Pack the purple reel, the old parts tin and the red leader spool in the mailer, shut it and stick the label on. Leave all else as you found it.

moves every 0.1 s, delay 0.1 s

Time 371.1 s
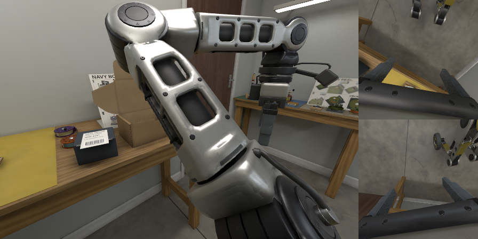C519 R553537331500600500451500413110e483486313 L425530278500600500452500412110e421488207 E439520

hold
E509505
E532517
E565534
E598552
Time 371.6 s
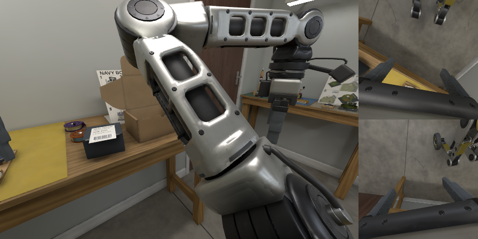C521 R560536328500600500445500416110e489485314 L428529283500600500446500416110e420488212 E443522

E624565
E636572
E634571
E617562
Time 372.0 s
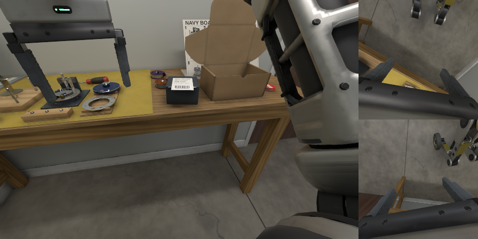C537 R603529286500600501411500454110e534479309 L466523313500600500412500453110e424481255 E472538

E588547
E552528
hold
hold
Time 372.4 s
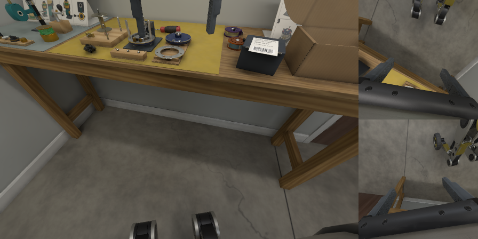C548 R617525248500600501401500489110e561475294 L499519322500600500401500488110e439477283 E493549

hold
hold
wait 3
R500497500e500497500 L500497500e500497500
R500492500e500492500 L500492500e500492500
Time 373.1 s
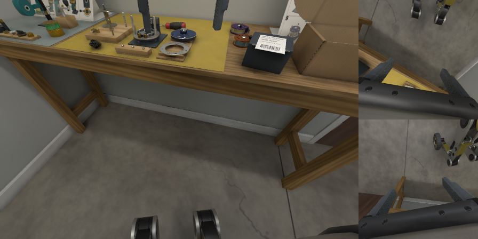C549 R617525247500600501400500491110e562475293 L500518322500600500401500490110e440477284 E494549

R500486500e500486500 L500486500e500486500
R500481500e500481500 L500481500e500481500
R500477500e500478500 L500477500e500478500
R500474500e500477499 L500474500e501477499
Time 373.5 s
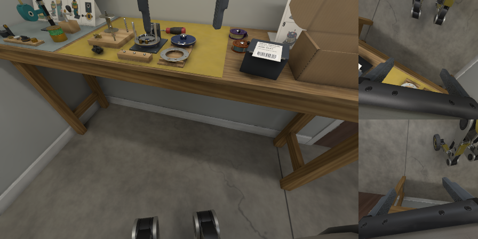C549 R617524247500600501400500491110e562476293 L500518322500600500401500490110e440478284 E494549

R500475500e500478499 L500475500e501478499
R500478500e500479500 L500477500e501479500
R500479500e500479500 L500479500e500479500
R500479500e500479500 L500480500e500479500
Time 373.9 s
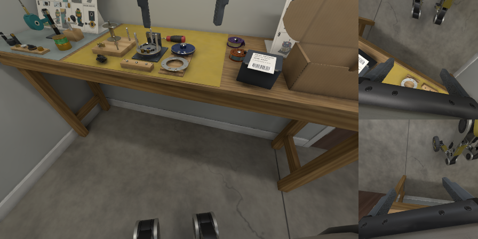C549 R617523246500600501400500491110e562475293 L500517322500600500401500490110e440477284 E494549

R500479500e500479500 L500479500e500479500
R500480500e500479500 L500480500e500479500
R500480500e500479500 L500480500e500480500
R500481500e500480500 L500480500e500480500
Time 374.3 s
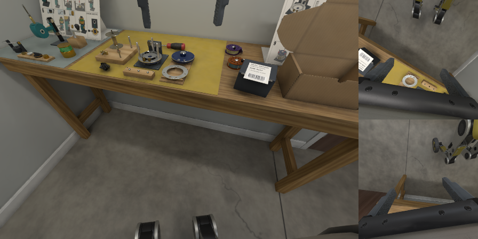C549 R617523246500600501400500491110e562474293 L500517322500600500401500490110e440476284 E494549

R500480500e500480500 L500479500e500480500
R500479500e500480500 L500479500e500480500
R500480500e500480500 L500481500e500480501
R500480500e500480500 L500481500e500480500
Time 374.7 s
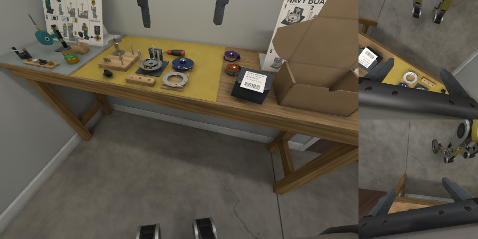C549 R617523246500600501400500491110e562475293 L500516322500600500401500490110e440477284 E494549

R500481500e500480500 L500481500e500480500
R500481500e500480500 L500480500e500480500
R500480500e500480500 L500480500e500480500
R500480501e500480500 L500480500e500480500
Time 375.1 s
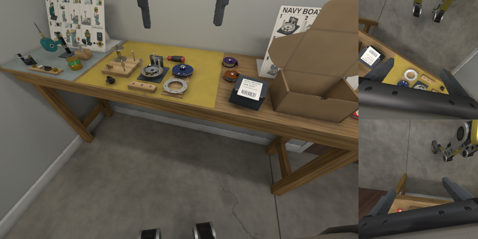C549 R617523246500600501400500491110e562474293 L500517322500600500401500490110e440476284 E494549

R500482500e500480501 L500482500e500480501
R500485500e501481502 L500485500e498481501
R500490500e501486501 L500490500e498486501
hold
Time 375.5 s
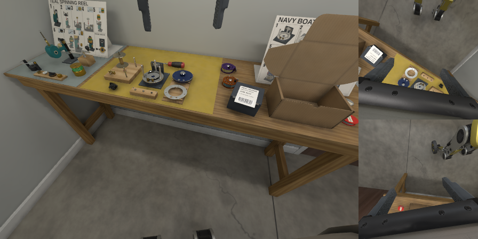C549 R617525247500600501400500490110e562475293 L500518322500600500401500490110e440477284 E494549

hold
hold
hold
L500499500
hold
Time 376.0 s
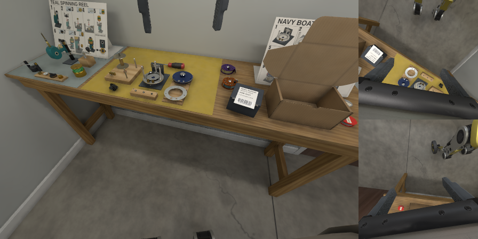C549 R617525247500600501400500491110e562475293 L500518322500600500401500490110e440477284 E494549

B500500496
B500500489
B500500481
B500500472
L501500500 B500500464
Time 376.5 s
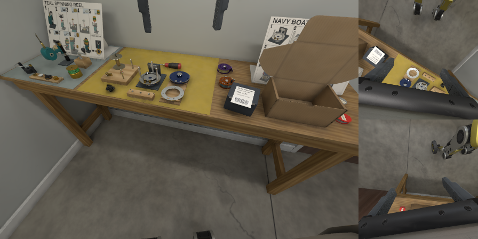C549 R617525246500600501400500491110e562475293 L500518322500600500401500490110e440477284 E494549

R501500499 B500500456
B500500449
B500500443
B500500437
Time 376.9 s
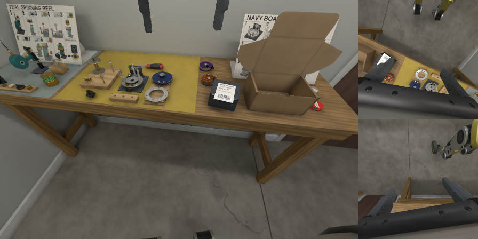C549 R618525246500600501400500491110e563474293 L500518322500600500401500490110e440477284 E494549

B500500432
R500500499 L501500500 B500500427
B500500423
B500500420
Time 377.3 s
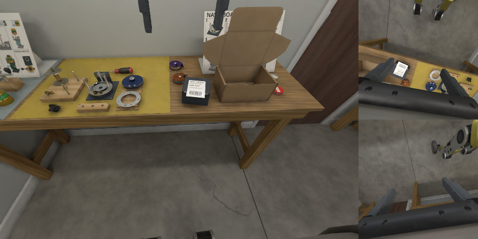C549 R617525246500600501400500491110e565474291 L501518322500600500401500490110e442477286 E494549

B500500419
B500500418
B500500417
B500500417
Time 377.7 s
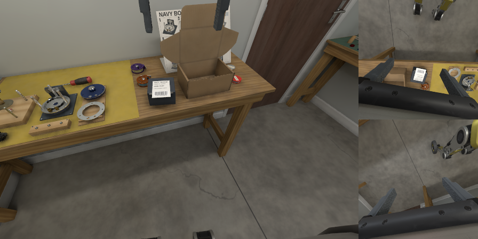C549 R617525246500600501400500491110e565474291 L501518322500600500401500490110e442477286 E494549

B500500419
B500500422
B500500425
B500500429
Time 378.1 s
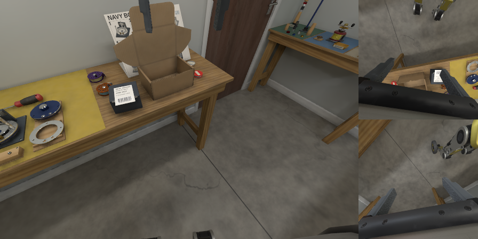C549 R617525246500600501400500491110e565474291 L501518322500600500401500490110e442477286 E494549

B500500434
B500500440
B500500446
B500500453
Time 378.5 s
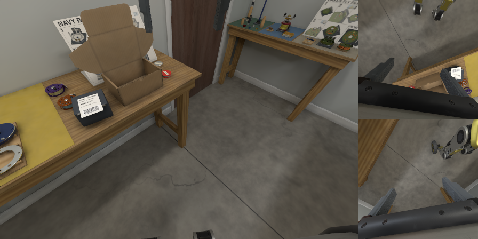C549 R617525246500600501400500491110e564474292 L501518322500600500401500490110e442477286 E494549

B500500460
R499500501 L499500500 B500500468
B500500476
B500500485
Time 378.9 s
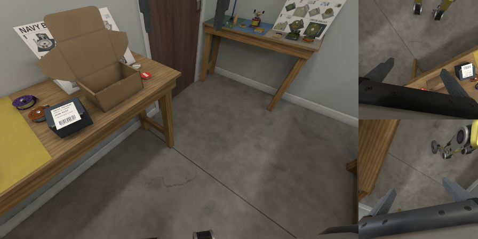C549 R617525246500600501400500491110e562474293 L501518322500600500401500490110e440477285 E494549

R500499501 L499500500 B500500493
B506500498
B518500500
B533500501
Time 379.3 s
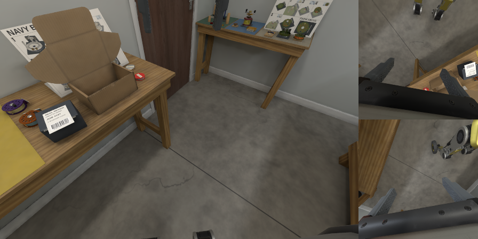C549 R617525247500600501400500491110e562475294 L500518322500600500401500490110e440477285 E494549

B546500500
B555500500
B559500500
B558500500
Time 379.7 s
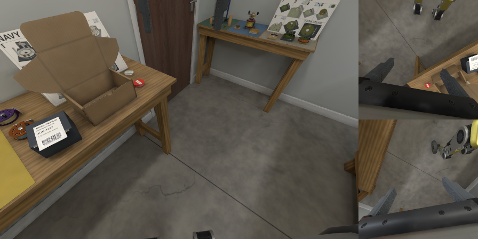C549 R617525247500600501400500491110e562475297 L500518322500600500401500490110e440477288 E494549

B553500500
B544500500
B532500500
B517500500
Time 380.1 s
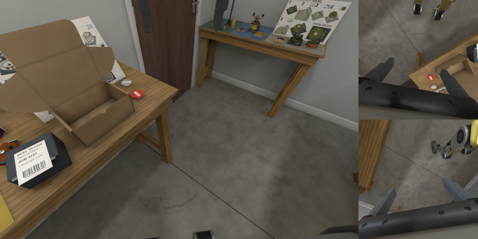C549 R617525246500600500400500491110e562475294 L500519322500600500401500490110e440477285 E494549

B506500503
B504500512
L500499499 B509500525
R499500503 B516501539
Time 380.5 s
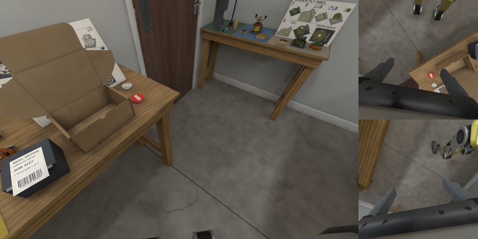C549 R617525247500600501400500491110e562475294 L500518322500600500401500490110e440477285 E494549

L498501503 B521501551
B525501561
B528501568
R500500501 B531502572
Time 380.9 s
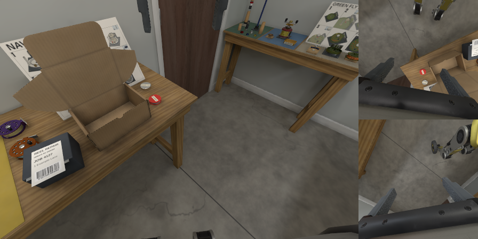C549 R617525247500600501400500491110e560475297 L500518322500600500401500490110e438477285 E494549

B532502575
L499500500 B531502575
B529502572
B527502567
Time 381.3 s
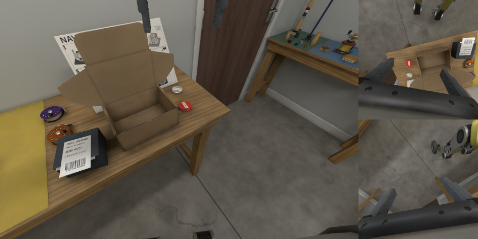C549 R617525247500600500400500491110e560475296 L500518322500600500401500490110e438477284 E494549

B524502559
B520501549
B515501538
R500500498 B510500525
